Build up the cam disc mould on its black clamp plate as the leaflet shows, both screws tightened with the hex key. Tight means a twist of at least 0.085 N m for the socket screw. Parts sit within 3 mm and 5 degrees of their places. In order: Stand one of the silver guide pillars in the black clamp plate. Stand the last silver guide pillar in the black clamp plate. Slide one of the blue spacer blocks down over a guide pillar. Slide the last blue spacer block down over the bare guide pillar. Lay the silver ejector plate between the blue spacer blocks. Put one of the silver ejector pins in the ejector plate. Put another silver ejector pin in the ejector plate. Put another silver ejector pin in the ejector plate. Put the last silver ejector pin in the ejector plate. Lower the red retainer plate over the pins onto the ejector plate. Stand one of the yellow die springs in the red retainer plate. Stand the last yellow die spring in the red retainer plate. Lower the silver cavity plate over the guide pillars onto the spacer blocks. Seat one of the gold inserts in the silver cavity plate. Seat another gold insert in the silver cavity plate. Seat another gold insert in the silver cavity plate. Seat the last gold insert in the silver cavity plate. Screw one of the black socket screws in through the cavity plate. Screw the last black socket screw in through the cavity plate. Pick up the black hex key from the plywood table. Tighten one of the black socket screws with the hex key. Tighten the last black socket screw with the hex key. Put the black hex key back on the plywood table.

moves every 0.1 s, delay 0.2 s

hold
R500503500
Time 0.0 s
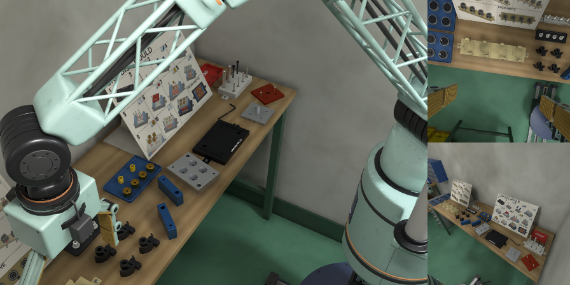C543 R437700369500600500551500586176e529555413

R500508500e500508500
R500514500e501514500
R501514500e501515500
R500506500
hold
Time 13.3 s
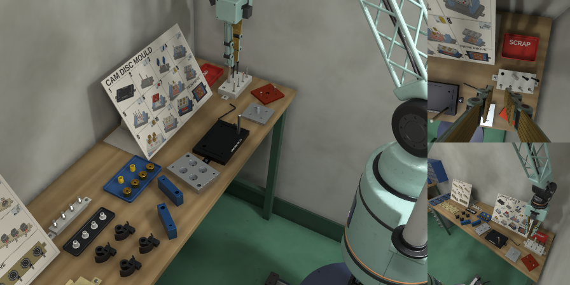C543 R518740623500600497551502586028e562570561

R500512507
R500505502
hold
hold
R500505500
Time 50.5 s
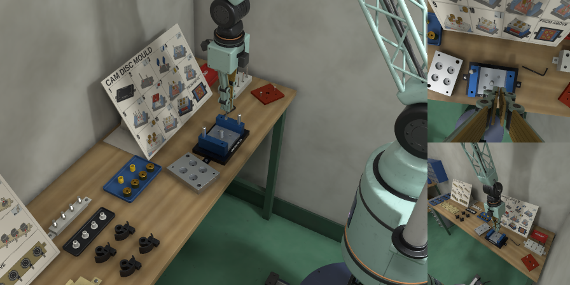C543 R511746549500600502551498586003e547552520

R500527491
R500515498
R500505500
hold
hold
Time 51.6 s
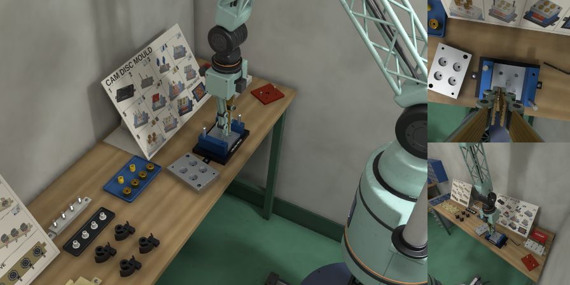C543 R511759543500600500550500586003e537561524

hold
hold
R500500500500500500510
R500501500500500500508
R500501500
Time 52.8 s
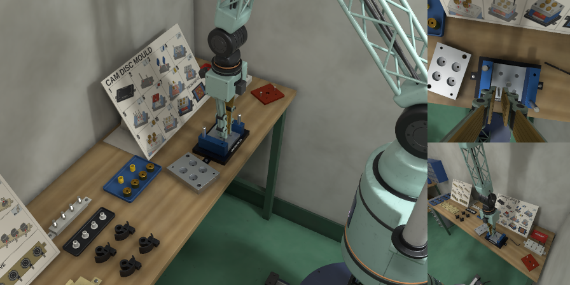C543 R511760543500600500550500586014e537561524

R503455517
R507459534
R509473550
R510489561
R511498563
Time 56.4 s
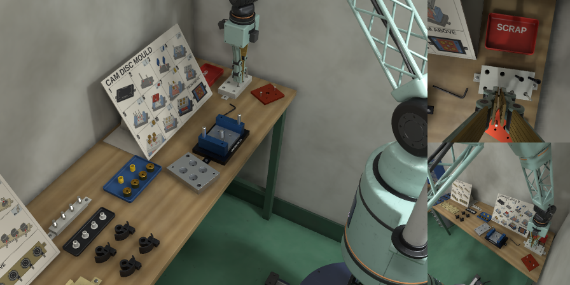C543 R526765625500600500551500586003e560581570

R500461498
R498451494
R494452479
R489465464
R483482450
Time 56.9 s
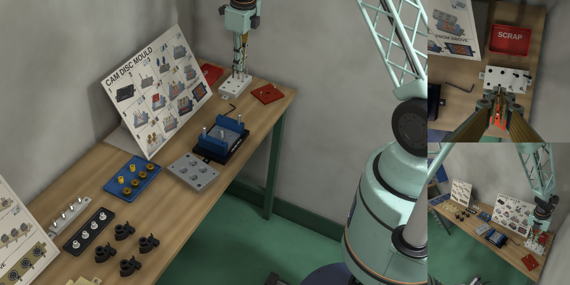C543 R526747623499600501551499586003e564571563

R481494441
R480503438
R481506438
R481509438
R480511438
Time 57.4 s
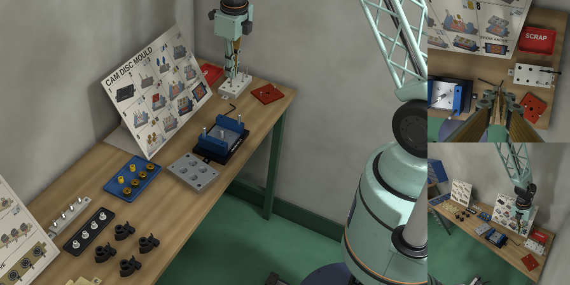C543 R516742592500600502551498586003e557558541

R480512438
R481513439
R482515441
R483517444
R487520459
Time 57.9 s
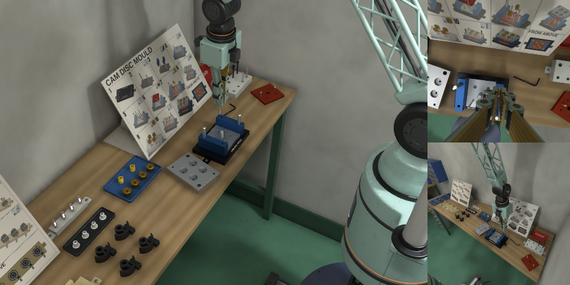C543 R506747563501600502551498586003e547557529

R493521476
R498517490
R500511497
R500505500
hold
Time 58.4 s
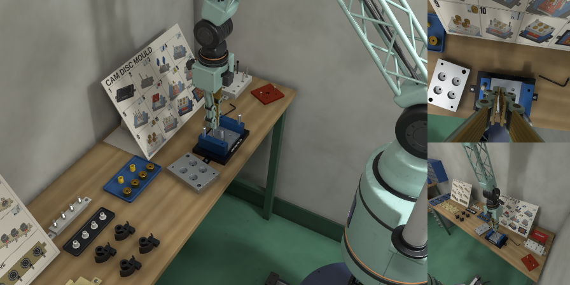C543 R501757548500600500551499586003e536562524

hold
hold
hold
R500502500
R500504499
R500505500
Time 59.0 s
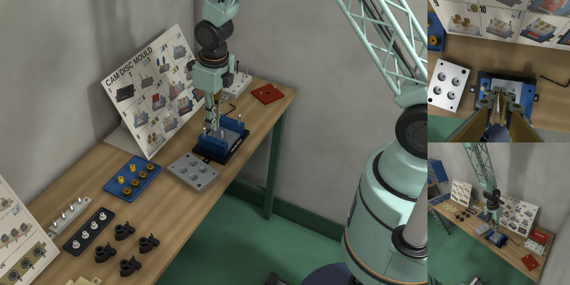C543 R501757548500600500551500586004e536562524

R500505500
hold
hold
hold
hold
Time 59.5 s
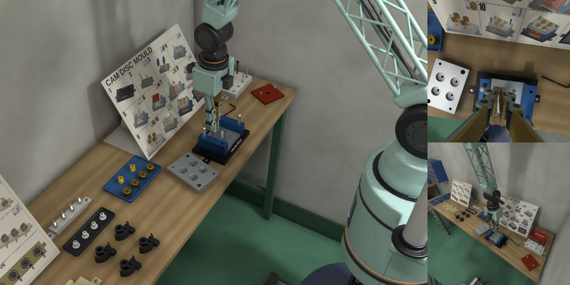C543 R501759548500600500551500586004e534564525

R500501500500500500510
R500501500500500500508
hold
R500501500
hold
hold
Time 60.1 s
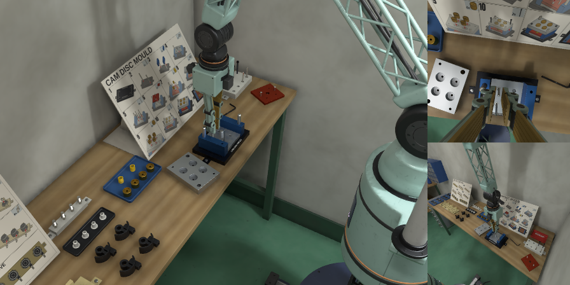C543 R501759548500600500551500586014e534564525

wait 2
R500490500
R501478501500500500504
R503462508
R506454520
R513460538
R518475553
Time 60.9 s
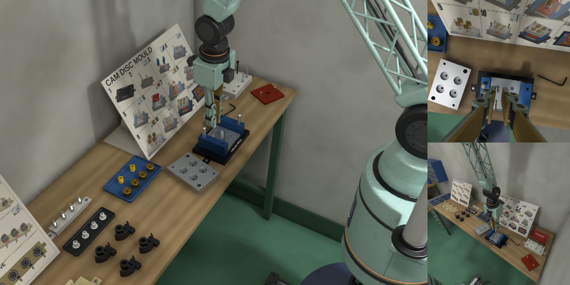C543 R502751549500600501551500586017e540558522

R521491562
R522499564
R522506564
R522511565
R522514564
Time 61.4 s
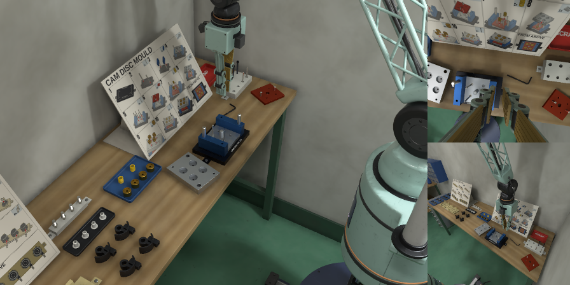C543 R512739579499600499551502586018e557555537

R523516563
R522519563
R522521562
R520522560
R518521554
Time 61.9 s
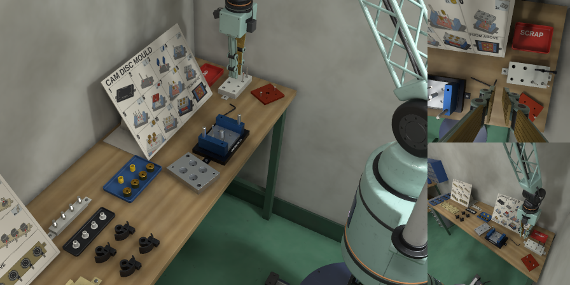C543 R524746612500600498551502586018e563568559

R513519539
R508515522
R504508509
R501503503
hold
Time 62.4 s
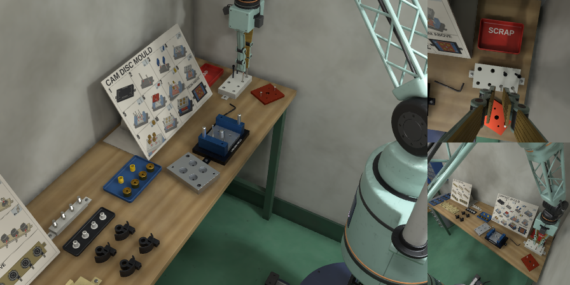C543 R531756632500600498551502586018e566578570

hold
R500509500
R500518500
R500522500
R500518500
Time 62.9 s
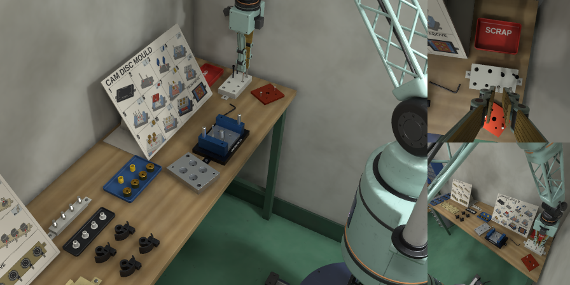C543 R531758632500600500551500586018e565580572

R500510500
hold
hold
R500500500500500500482
hold
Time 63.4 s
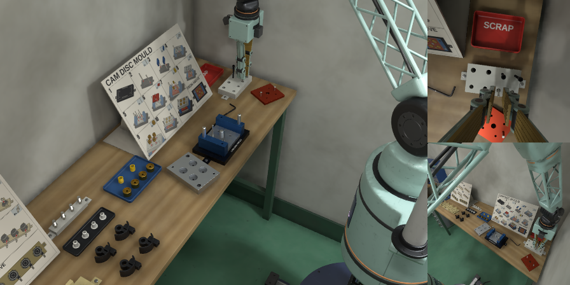C543 R531764632500600500551500586018e564583574

R500501500
hold
hold
hold
hold
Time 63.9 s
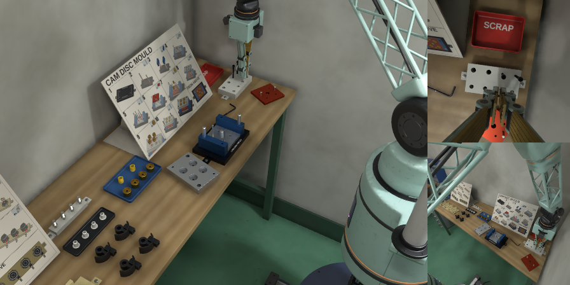C543 R531765632500600500551500586003e564583574

hold
R500491500
R500478499
R500459497
R499448493
R496451478
R493464461
R490480446
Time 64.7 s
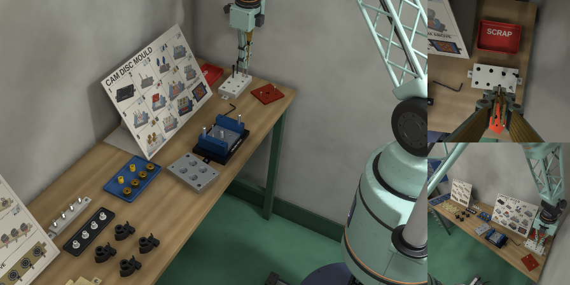C543 R531747630499600501551499586003e568569563

R489491437
R488500434
R489504434
R489506435
R489508434
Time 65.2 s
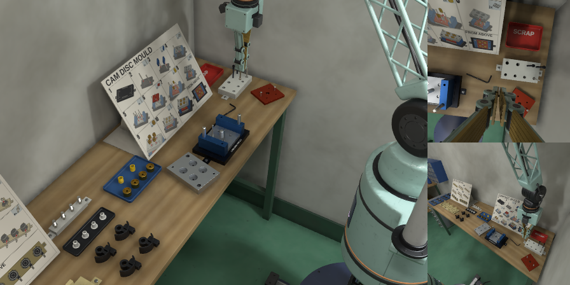C543 R526740604500600502551498586003e565558547

R489509435
R489511435
R490516438
R490521443
R493526460
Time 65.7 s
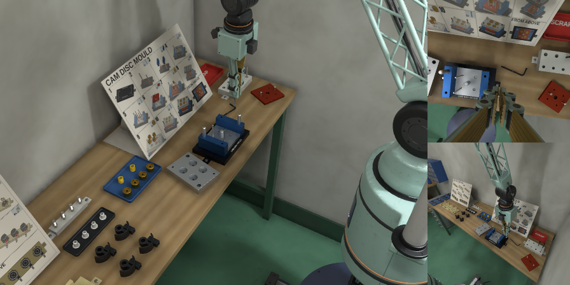C543 R519744566500600502551498586003e553553529

R497528479
R500523493
R500514498
hold
R500501500
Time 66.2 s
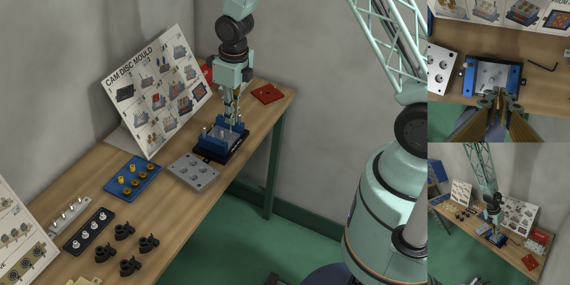C543 R516756552501600500551500586003e543559530

hold
hold
R500503500
R500505500
R500505500
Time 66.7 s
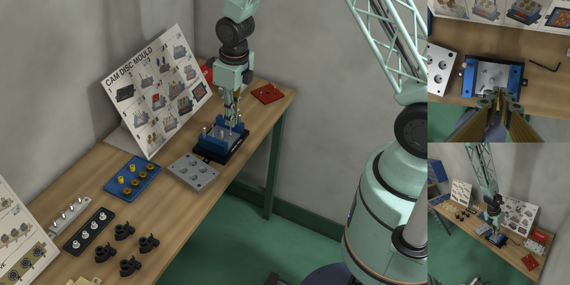C543 R516757552500600500551500586003e543560530

R500504499
hold
hold
hold
R500501500500500500510
